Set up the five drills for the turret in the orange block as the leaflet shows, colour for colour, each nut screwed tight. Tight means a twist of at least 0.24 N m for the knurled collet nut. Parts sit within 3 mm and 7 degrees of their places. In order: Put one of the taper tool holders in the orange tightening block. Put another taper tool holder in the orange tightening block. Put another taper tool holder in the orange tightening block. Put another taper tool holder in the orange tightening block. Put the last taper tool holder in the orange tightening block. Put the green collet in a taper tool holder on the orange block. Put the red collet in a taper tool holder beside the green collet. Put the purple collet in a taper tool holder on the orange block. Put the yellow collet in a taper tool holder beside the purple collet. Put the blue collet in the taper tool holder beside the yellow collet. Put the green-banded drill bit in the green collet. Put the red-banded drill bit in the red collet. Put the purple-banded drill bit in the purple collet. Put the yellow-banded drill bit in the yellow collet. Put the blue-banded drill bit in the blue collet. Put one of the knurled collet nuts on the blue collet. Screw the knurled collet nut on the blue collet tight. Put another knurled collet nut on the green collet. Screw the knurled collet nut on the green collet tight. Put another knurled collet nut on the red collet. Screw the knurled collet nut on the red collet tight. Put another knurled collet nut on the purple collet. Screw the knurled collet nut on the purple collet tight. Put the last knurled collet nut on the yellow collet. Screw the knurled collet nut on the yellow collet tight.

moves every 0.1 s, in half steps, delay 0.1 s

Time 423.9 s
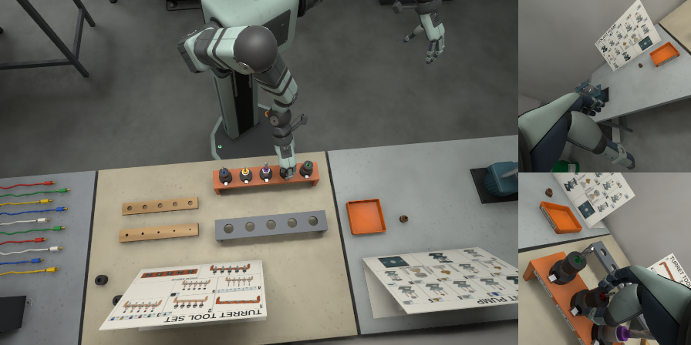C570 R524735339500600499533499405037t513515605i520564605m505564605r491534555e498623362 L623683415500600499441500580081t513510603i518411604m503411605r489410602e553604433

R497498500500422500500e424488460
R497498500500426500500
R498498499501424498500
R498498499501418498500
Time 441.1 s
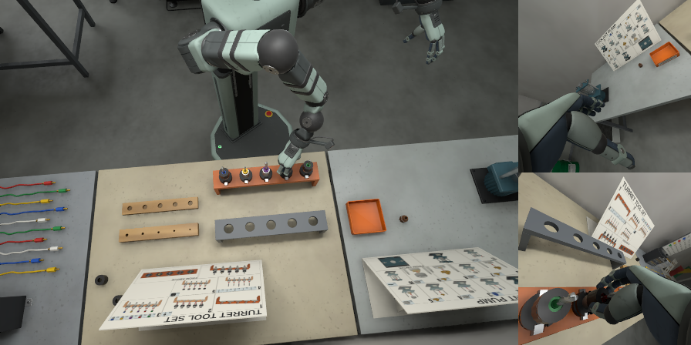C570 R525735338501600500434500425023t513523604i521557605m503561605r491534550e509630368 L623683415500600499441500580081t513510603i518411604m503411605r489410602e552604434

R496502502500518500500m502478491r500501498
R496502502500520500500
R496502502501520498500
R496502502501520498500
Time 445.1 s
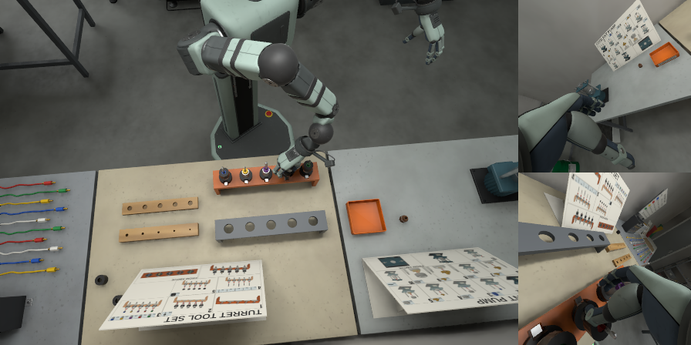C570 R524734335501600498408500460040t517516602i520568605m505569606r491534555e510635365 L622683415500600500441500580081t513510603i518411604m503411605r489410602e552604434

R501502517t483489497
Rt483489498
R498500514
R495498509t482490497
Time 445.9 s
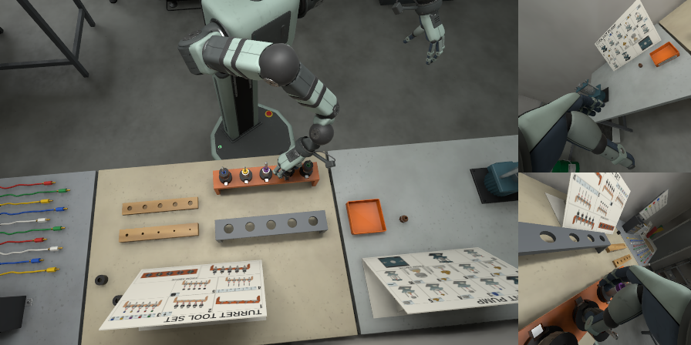C570 R524734334501600498408500460049t512507602i520568605m505569606r491534555e510635364 L623683415500600500441500580081t513510603i518411604m503411605r489410602e552604434

R495492496
R498492496t489498497
R500494497t492499498
Rt495500499
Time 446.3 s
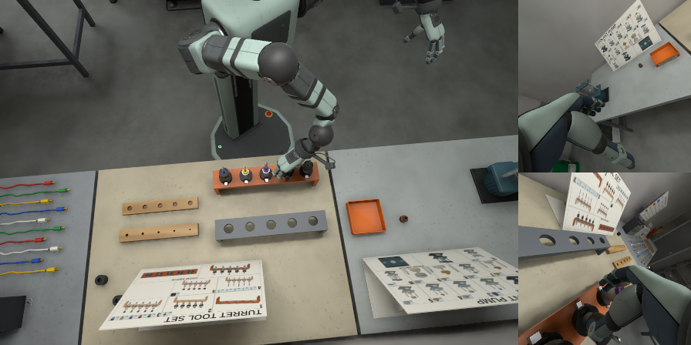C570 R523733333501600498409500459053t504503601i520568605m505569606r491534555e509635364 L623683415500600499441500580081t513510603i518411604m503411605r489410602e552604434

Rt498500500
Rt500500501
R496498502t502501501
Rt506503502
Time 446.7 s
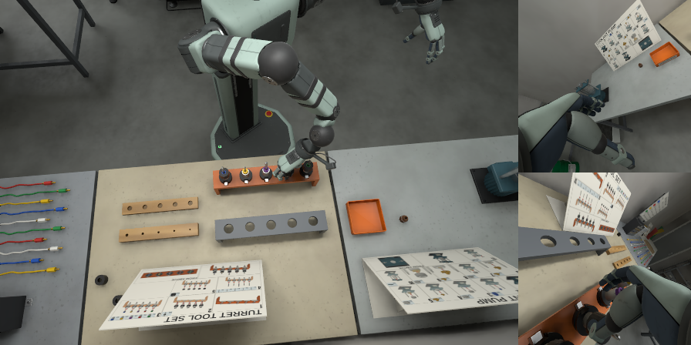C570 R524733332501600499409500459053t503504601i520568605m505569606r491534555e510635364 L623683415500600499441500580081t513510603i518411604m503411605r489410602e552604434

R497498500t508506503
Rt507505502
hold
R497498500t502502501
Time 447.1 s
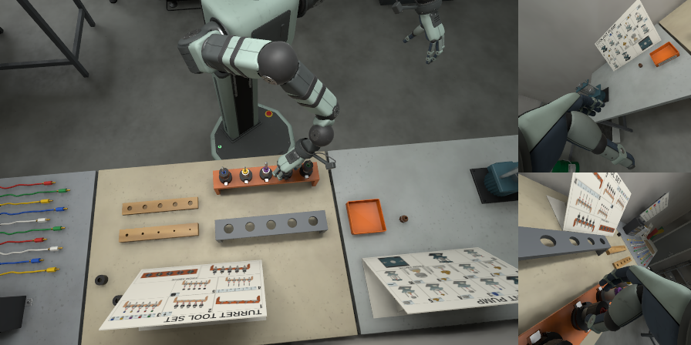C570 R524733333501600499409500459048t510508604i520568605m505569606r491534555e509635364 L623683415500600499441500580081t513510603i518411604m503411605r489410602e552604433

Rt501501501
hold
hold
R497474500
R497450500500498500500
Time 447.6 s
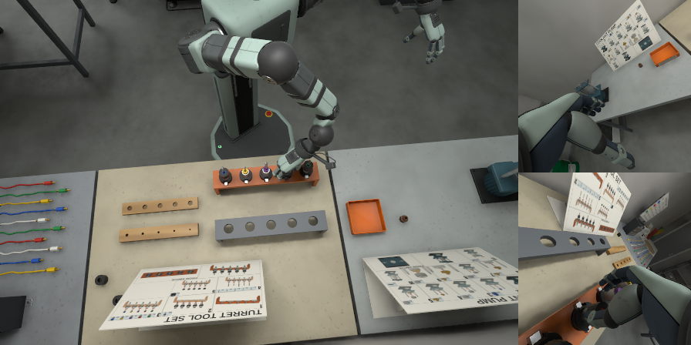C570 R524733332501600499409500459046t512510605i520568605m505569606r491534555e509635364 L623683415500600499441500580081t513510603i518411604m503411605r489410602e552604433

R497440500500484500500
R496446502500468500500
R497460500500448500500
R497474500500432500500
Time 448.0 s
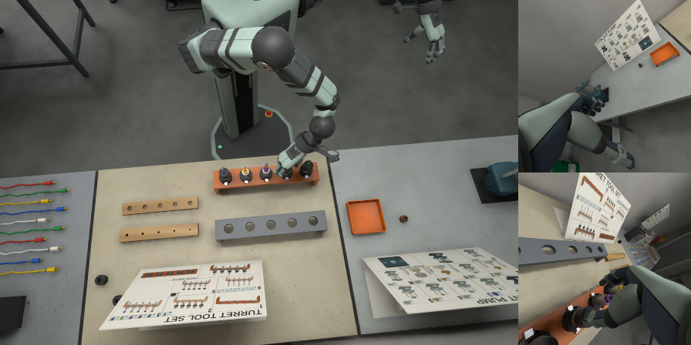C570 R524722332501600499414500449046t512510605i520568605m505569606r491534555e506626368 L623683415500600499441500580081t513510603i518411604m503411605r489410602e552604433

R497480500500422500500
R497480500501420498500
R497482500502422501500
R497482500500422500500
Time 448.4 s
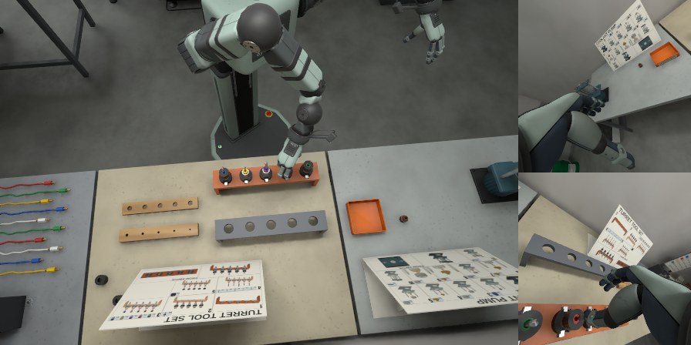C570 R524717332501600499452500412046t512510605i520568605m505569606r491534555e498616372 L623683415500600499441500580081t513510603i518411604m503411605r489410602e552604433

R499480502500422500500
R497478503500424500500
R496476502500438500500
R497476500500456500500
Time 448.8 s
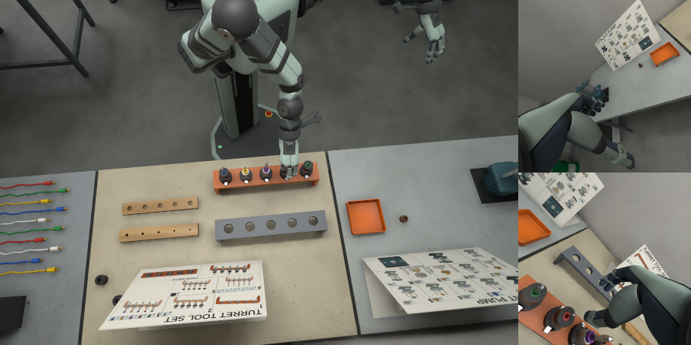C570 R524713332500600500506500400046t512510605i520568605m505569606r491534555e486609371 L623683415500600499441500580081t513510603i518411604m503411605r489410602e553604433

R497484500500478500500
R499494502500492500500
hold
hold
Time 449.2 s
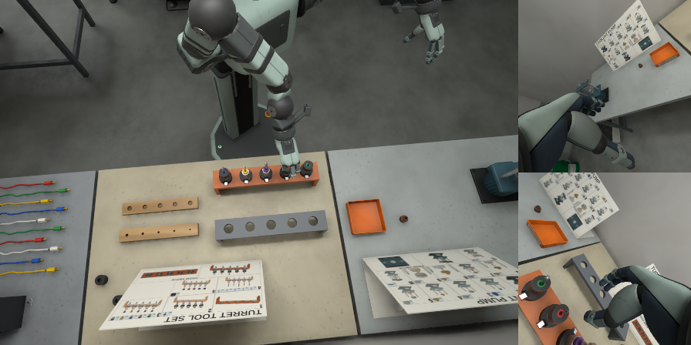C570 R523710332500600499527499404046t512510605i520568605m505569606r491534555e478607369 L622683415500600499441500580081t513510603i518411604m503411605r489410602e553604433

hold
hold
B499497501
B495489504
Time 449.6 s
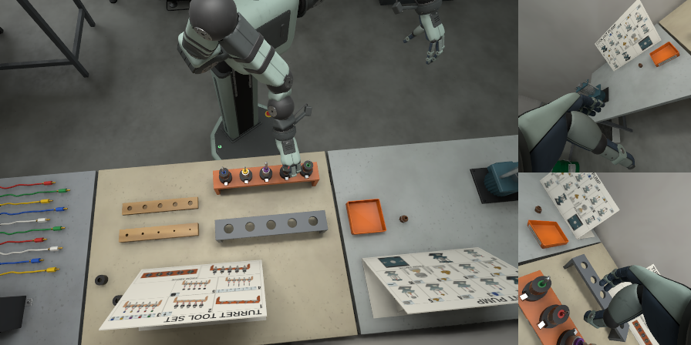C570 R524710332500600500527499404046t512510605i520568605m505569606r491534555e478607369 L623683415500600499441500580081t513510603i518411604m503411605r489410602e553604433

B490477508
B485465512
B481455515
R489498498 B478446518
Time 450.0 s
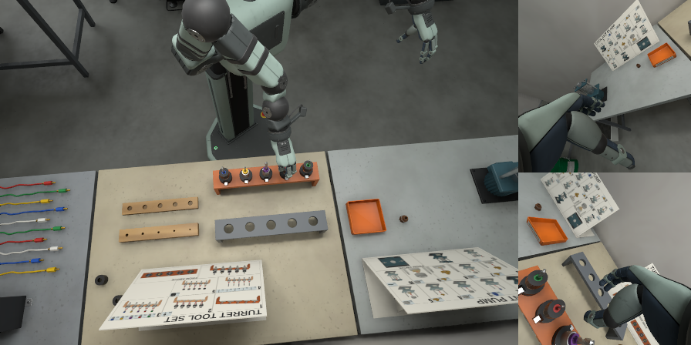C570 R518710331500600499528499404046t512510605i520568605m505569606r491534555e470607367 L616683416499600499439500579081t513510603i518411604m503411605r489410602e543604433

B476441520
B476440521
B476440521
B477444520
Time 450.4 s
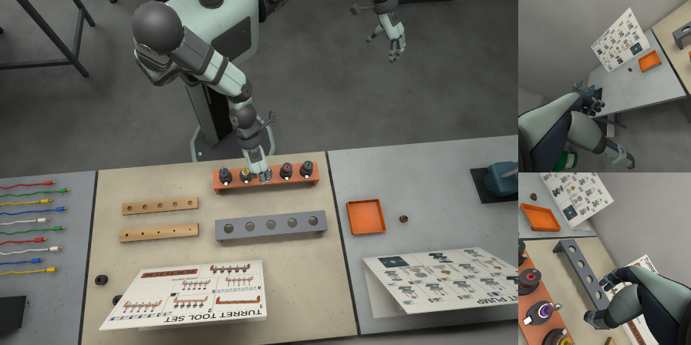C570 R498710326501600500534499406046t512510605i520568605m505569606r491534555e450607359 L591682416500600499435501576081t513510603i518411604m503411605r489410602e520604429

B479450517
B482458514
B487469511
B492482506
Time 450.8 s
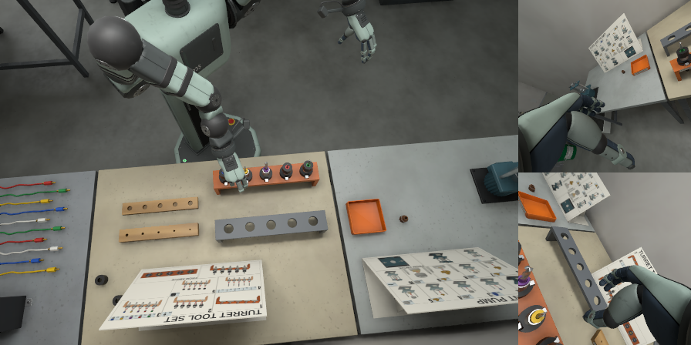C570 R482710320501600500539499408046t512510605i520568605m505569606r491534555e433607351 L570682415500600500431501572081t513510603i518411604m503411605r489410602e499604425

hold
hold
hold
hold
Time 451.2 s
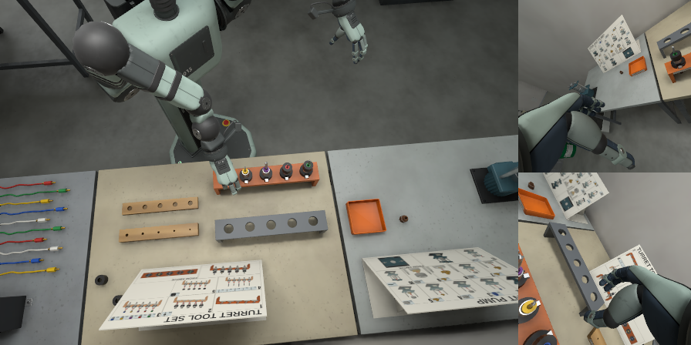C570 R480710319501600500539500408046t512510605i520568605m505569606r491534555e429607350 L566683415500600500430500571081t513510603i518411604m503411605r489410602e495604424

hold
hold
hold
hold
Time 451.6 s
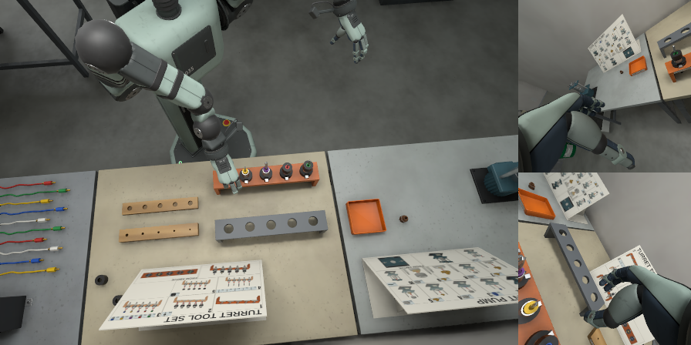C570 R479710319501600500539499408046t512510605i520568605m505569606r491534555e429607350 L566683415500600499430500571081t513510603i518411604m503411605r489410602e494604424

hold
hold
hold
Re506498508
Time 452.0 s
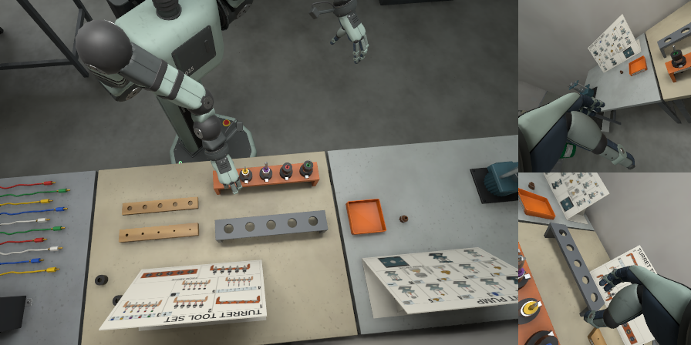C570 R480710319500600500539500408046t512510605i520568605m505569606r491534555e429607350 L567683415500600499430500571081t513510603i518411604m503411605r489410602e494604424

Re513494525
Re516492533
R490488494t500496500i500504501m500503500
R476472482t500495500i500505501m500504500
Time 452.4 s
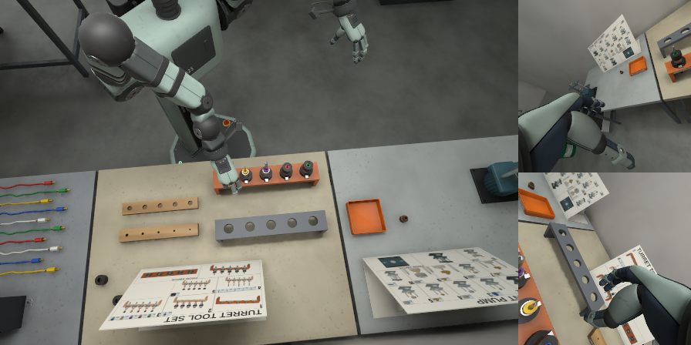C570 R480710319501600500540499408046t512510605i520568605m505569606r491534555e431605354 L566683415500600499430500571081t513510603i518411604m503411605r489410602e494604424

R452462461i500504500
R427460441500502500500
R409464425
R401468416500502500500e384506462
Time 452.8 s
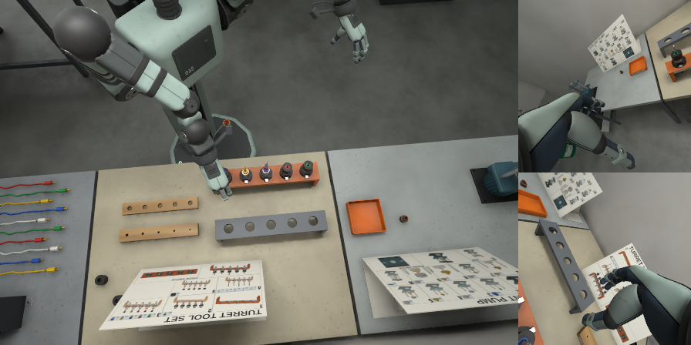C570 R471703312500600499539499408055t512506605i520573606m505573606r491534555e418602352 L566683415500600499430500571081t513510603i518411604m503411605r489410602e494604424

R410476424
R431486442500502500500e444504494
R446490458e520480541
R454486462499502502500e553474555
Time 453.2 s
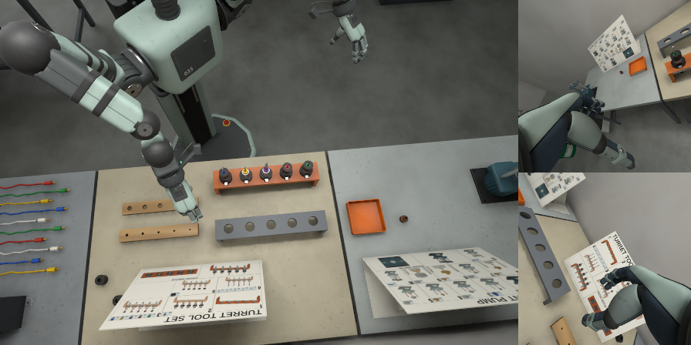C570 R453699296501600500538500407055t512505605i520573605m505573606r491534555e398603347 L566682415500600500430500572081t513510603i518411604m503411605r489410602e494604424

R443480453e535486533
R421482436500502500500e500500500
R400482417501504498500e480508480
R392482411501504498500e491512471
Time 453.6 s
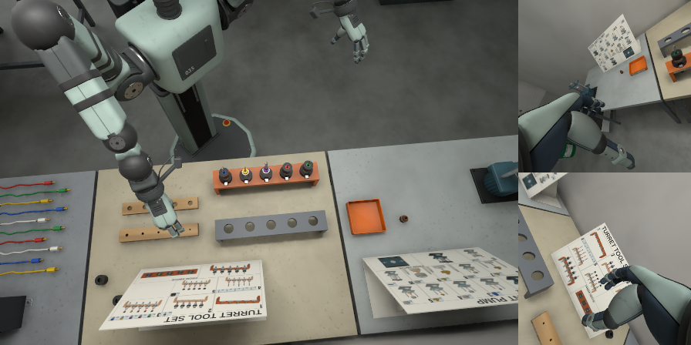C570 R441695285500600499537499407055t512505605i520573605m505573606r491534555e404600354 L567683416500600499430500571081t513510603i518411604m503411605r489410602e494604424

R392480411500504500500e510516464
R395478410e521522455
R398478413500504500500e517532441
R397478415500504500500e500540433
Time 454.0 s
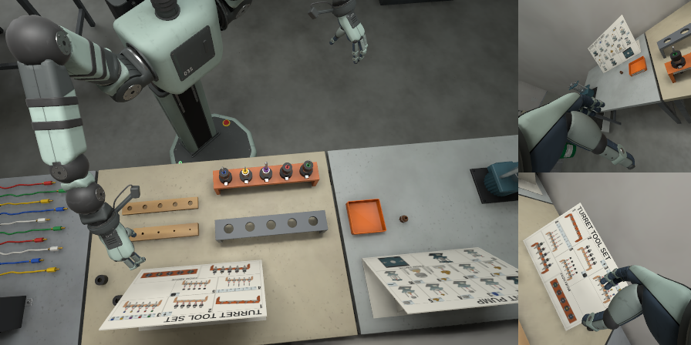C570 R418692266500600500535500406055t512505605i520573605m505573606r491534555e404603347 L566682415500600500430500571081t513510603i518411604m503411605r489410602e494604424

R395486413e467546431
R397502415500502500500
R401526419500504500500
R413552429
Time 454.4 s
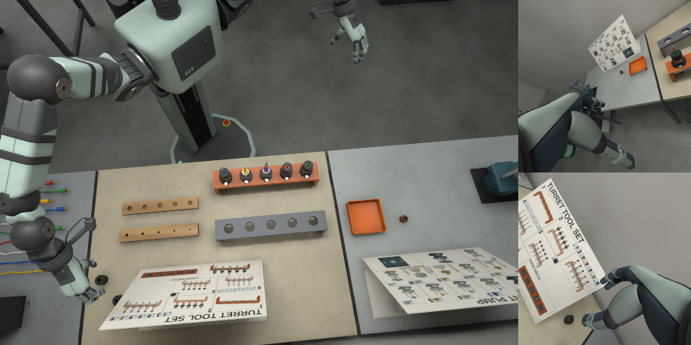C570 R397689248499600501533501406055t512505605i520573605m505573606r491534555e399613333 L566683415500600499430500571081t513510603i518411604m503411605r489410602e494604424

R436578446497504500500
R455604463
R474620478497502500500
R487630491497502500500
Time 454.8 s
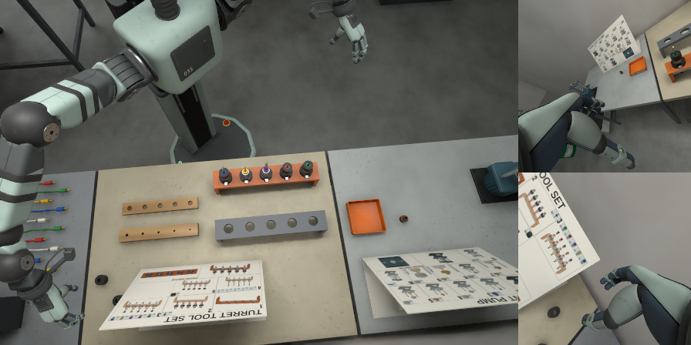C570 R382705235499600501531501405055t512505605i520574605m505573606r491534555e388629321 L566682415500600500430500571081t513510603i518411604m503411605r489410602e495604424

R494632498497504500500
R499634502
R500630503
R500622503
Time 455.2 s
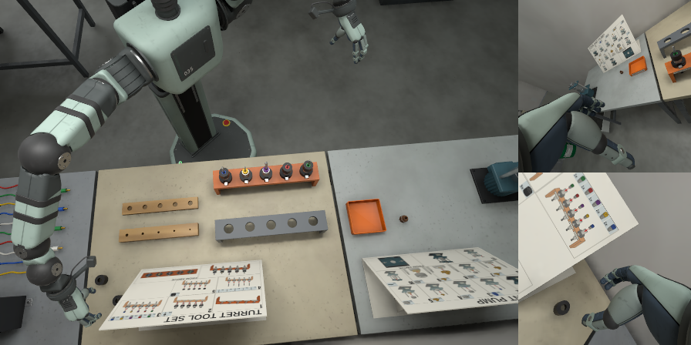C570 R380733233499600500529500404055t512505605i520574605m505573606r491534555e386646313 L566683415500600500430500571081t513510603i518411604m503411605r489410602e495604424

R500602503
R500576503497502500500
R500548503
R502520504
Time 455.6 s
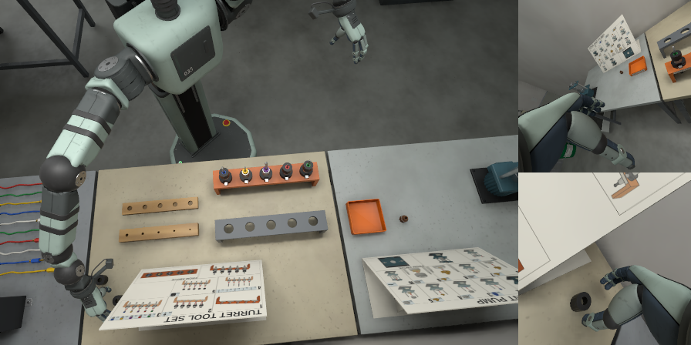C570 R380755233499600500528500404055t512505605i520574605m505573606r491534555e384664310 L566683415500600500430500571081t513510603i518411604m503411605r489410602e495604424

hold
hold
hold
hold
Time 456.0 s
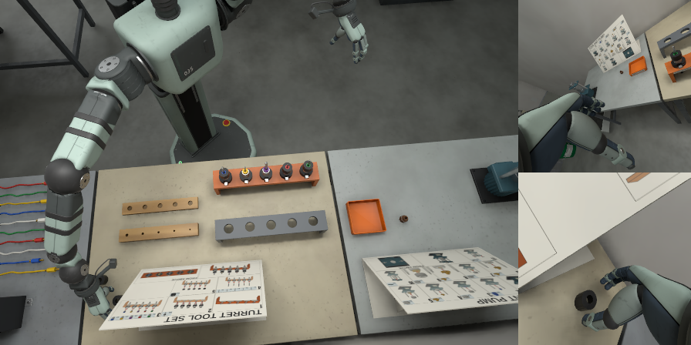C570 R380758233499600499528499404055t512505605i520574605m505573606r491534555e385666310 L566683415500600500430500571081t513510603i518411604m503411605r489410602e495604424

hold
R500496506
R502496507
hold
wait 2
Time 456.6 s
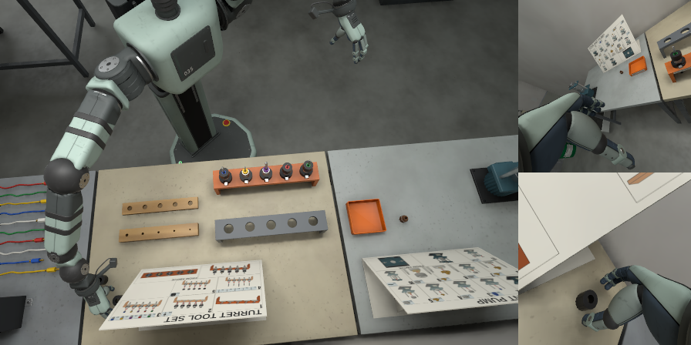C570 R380758234499600499528499404055t512505605i520574605m505573606r491534555e385666310 L566683415500600500430500571081t513510603i518411604m503411605r489410602e495604424

R500508500t501502500i500498500m500497500
R501520498t501505500i500494500m500494500
R500530500t500508500i500491500m500491500
R499528502t500510500i500489500m500489500
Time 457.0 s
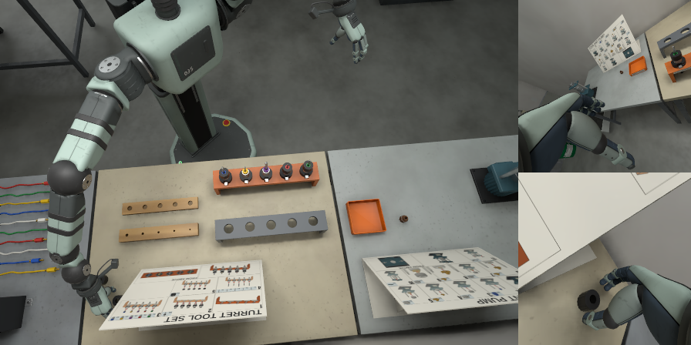C570 R380761233499600499528499404048t513508605i520570605m505569606r491534555e385668310 L566683415500600500430500571081t513510603i518411604m503411605r489410602e495604424

R499520502t500511500i500489500m500489500
R500510503t500510500i500495500m500494500
R502504504t500504500i500495500m500495500
Rt500502499i499497499m500497499
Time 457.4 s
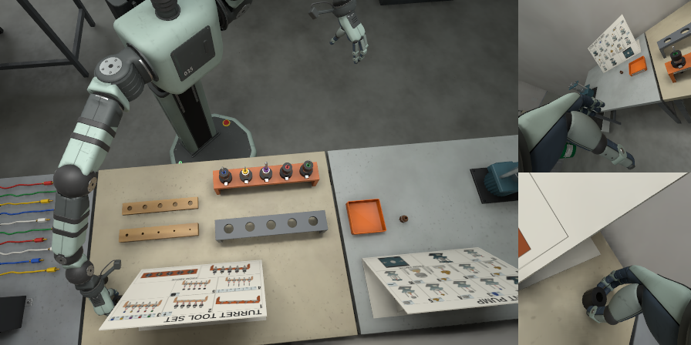C570 R380765233499600499528499404029t512518605i520560606m505559606r491534555e385674310 L566682415500600500430500571081t513510603i518411604m503411605r489410602e495604424

Rt501507498i499495499m500495498r500500498
Rt502514496i499493498m500493497
Rr500500497
Rt502515497i499492499m500493498e487500502
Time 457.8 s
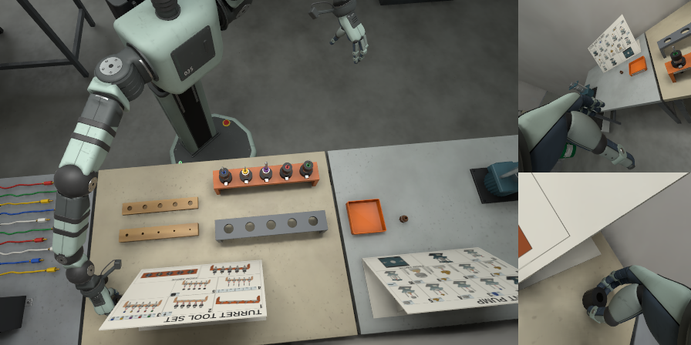C570 R380765233499600499528499404027t512518604i520558605m505557605r491534554e385674310 L566683415500600500430500571081t513510603i518411604m503411605r489410602e495604424

Rr500500498e478496507
Rr500500498e476500506
R503498503e479502506
Rr500500498e478504507
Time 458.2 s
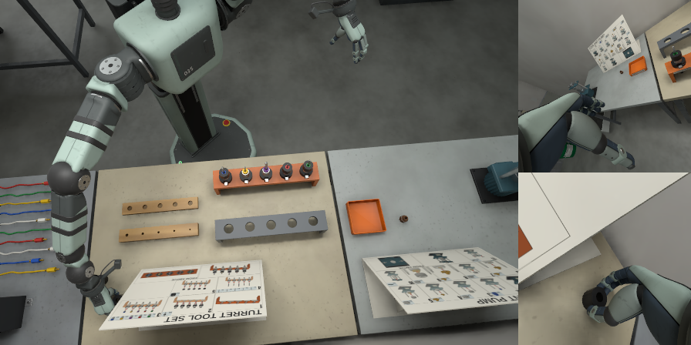C570 R380765233499600499528499404027t513518604i520558606m505557605r491534551e381674311 L566682415500600500430500571081t513510603i518411604m503411605r489410602e495604424

hold
Ri499493498r500501498e483506507
R500498503500498500500e481508510
R500496503e479512508
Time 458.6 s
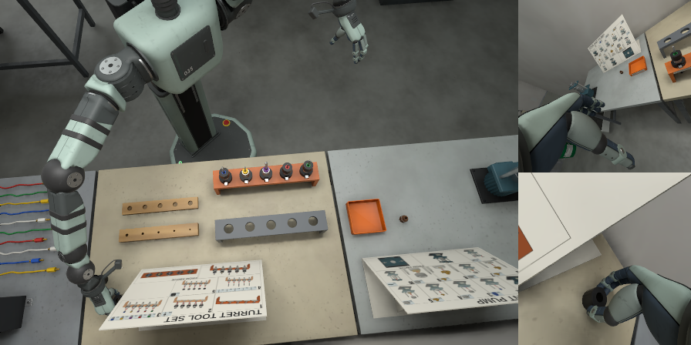C570 R380765233499600499528499404027t513518604i520558606m505557605r491535549e377674312 L566683415500600500430500571081t513510603i518411604m503411605r489410602e495604424

Rr500501498e483512507
R502484501
R502460501498496499500
R502428501498490499500
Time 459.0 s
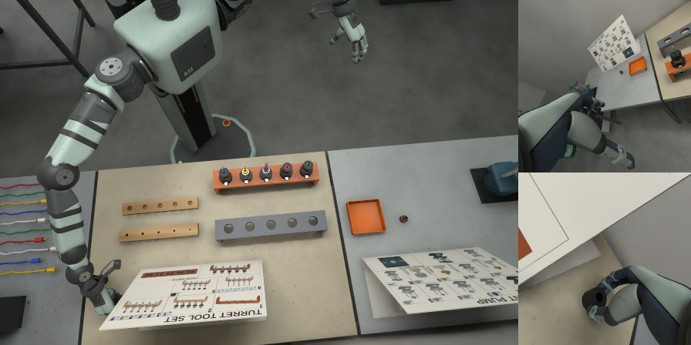C570 R380764233499600499529500404027t513518604i520558606m505557605r491536547e373675314 L566683415500600500430500571081t513510603i518411604m503411605r489410602e494604424

R499404504499482502500
R500388503499476502500
R500374503500468500500e470472519
R500362503500462500500e484474510
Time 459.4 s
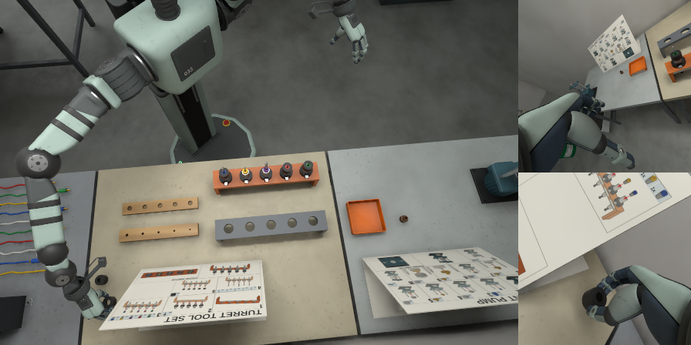C570 R380745233499600499542499409027t513518604i520558606m505557605r491536547e365667318 L566682415500600500430500571081t513510603i518411604m503411605r489410602e495604424

R500360506500460500500e510460498
R503356508500458500500e531436490
R512358516502456501500t500515497e546428484
R526358525502454501500
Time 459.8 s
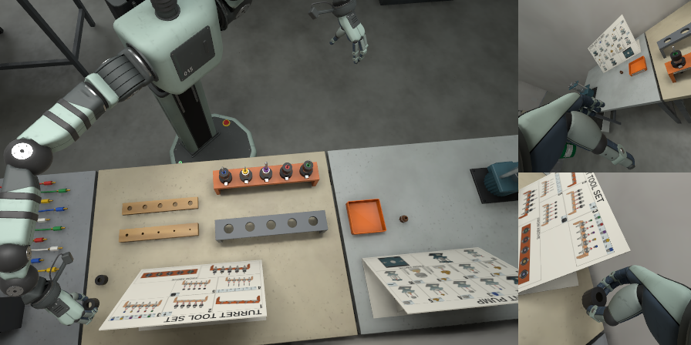C570 R381717233500600499566499425027t513518604i520558606m505557605r491536547e365659319 L566683415500600500430500571081t513510603i518411604m503411605r489410602e495604424

R544372541502452501500
R560384553500450500500
R577402567500448500500
R587422579502448501500
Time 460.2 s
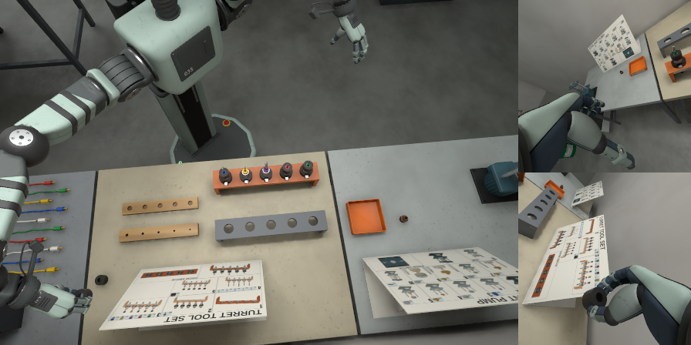C570 R391692241500600499588499452027t512518605i520558606m505557605r491536547e373644319 L566683415500600500430500571081t513510603i518411604m503411605r489410602e495604424

R596444587502446501500
R604460591500446500500
R606470591500444500500
R606472591502444501500e520476504
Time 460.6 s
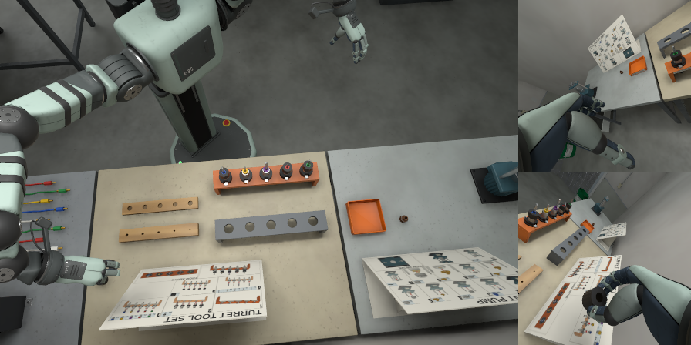C570 R411681258501600499599499489027t512518605i520558606m505557605r491536547e372634324 L566683415500600500430500571081t513510603i518411604m503411605r489410602e494604424

R608476592502442501500
R609476594500442500500
R607476594500442500500
R604476594500444500500
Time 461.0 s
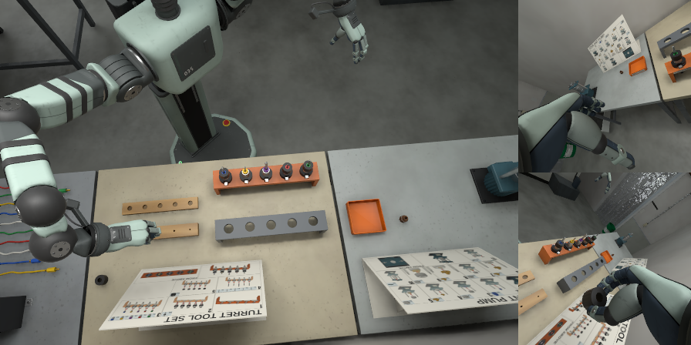C570 R434676277500600499595500530027t512518605i520558606m505557605r491536547e377629325 L566683415500600500430500571081t513510603i518411604m503411605r489410602e495604424

R607476594503444500500
R607476594503444500500
R606476591501446498500
R605476590500448500500
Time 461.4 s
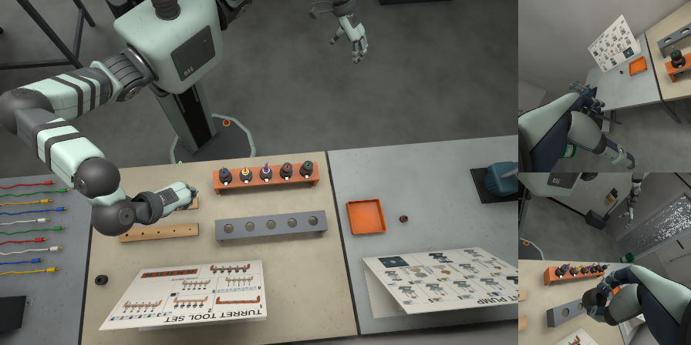C570 R455672295500600500576500565027t512518605i520558606m505557605r491536547e388622326 L566683415500600500430500571081t513510603i518411604m503411605r489410602e494604424

R604476591500448500500
R604476591501448498500
R604480591501450498500
R602488590501452498500
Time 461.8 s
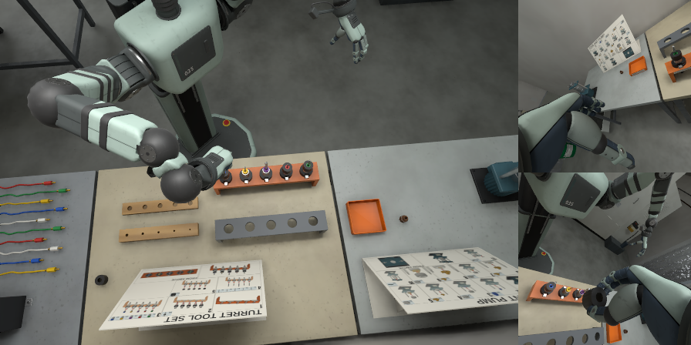C570 R478667314501600500546500589027t512518605i520558606m505557605r491536547e406617328 L566683415500600500430500571081t513510603i518411604m503411605r489410602e494604424

R599510587501454498500e615512521
R593534582500456500500
R580566570500458500500
R560592553501462498500
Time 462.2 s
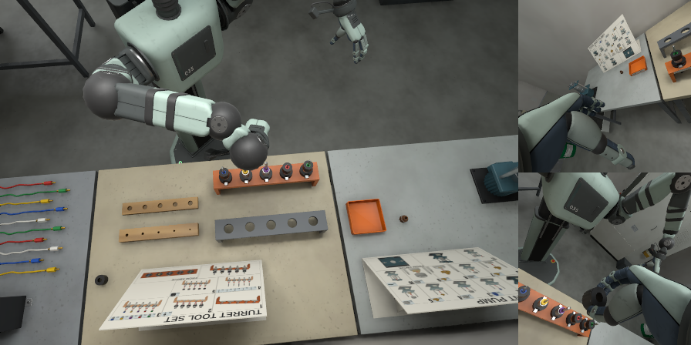C570 R498671331500600500515500599027t512518605i520558606m505557605r491536547e429619333 L566683415500600500430500571081t513510603i518411604m503411605r489410602e494604424

R536616532501464498500
R517628517500466497500
R503624508500470497500
R499612504500476500500
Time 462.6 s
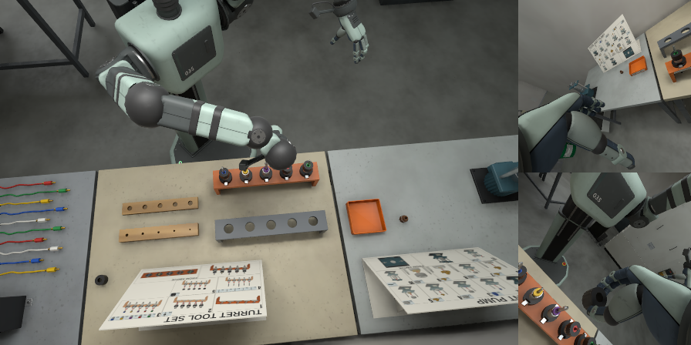C570 R506695337500600500489500599027t512518605i520558606m505557605r491536547e443628333 L566683415500600499430500571081t513510603i518411604m503411605r489410602e494604424

R496588502500486500500
R497560500498494499500
R496530502
hold
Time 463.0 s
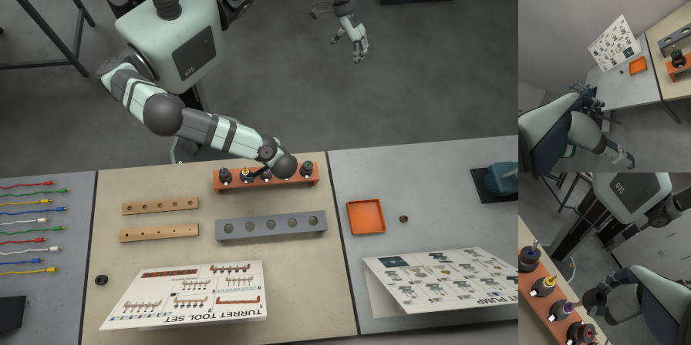C570 R506712338500600500479500598027t512518605i520558606m505557605r491536547e449636332 L566683415500600499430500571081t513510603i518411604m503411605r489410602e494604424

hold
hold
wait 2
R496498499
hold
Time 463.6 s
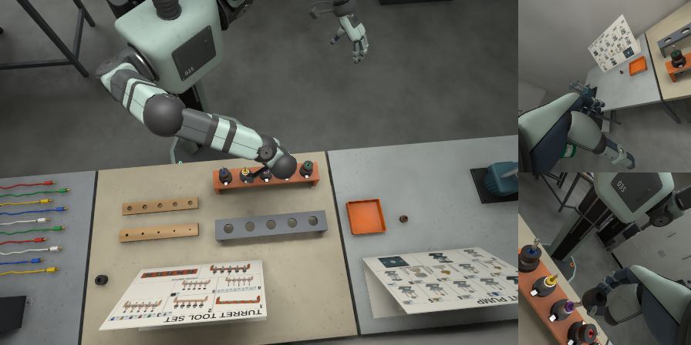C570 R506712338501600500479500598027t512518605i520558606m505557605r491536547e449637332 L566683415500600499430500571081t513510603i518411604m503411605r489410602e494604424

R496498499
hold
hold
R497502500
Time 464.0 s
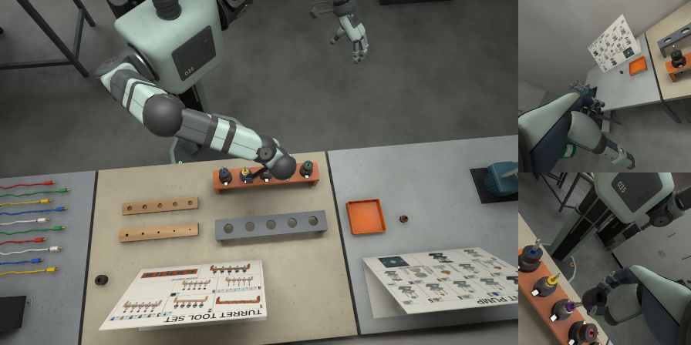C570 R506712337501600500480500598027t512518605i520558606m505557605r491536547e449637332 L566683415500600499430500571081t513510603i518411604m503411605r489410602e494604424

R499516502
R499534502499500502500
R499546502
R499550502
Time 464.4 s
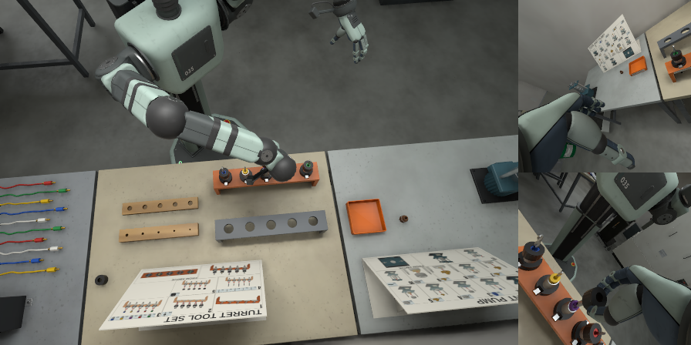C570 R506717337500600500480500598027t512518605i520558606m505557605r491536547e450638332 L566683415500600499430500571081t513510603i518411604m503411605r489410602e494604424

R499550502
R497550500
R497548500498500499500
R497542500
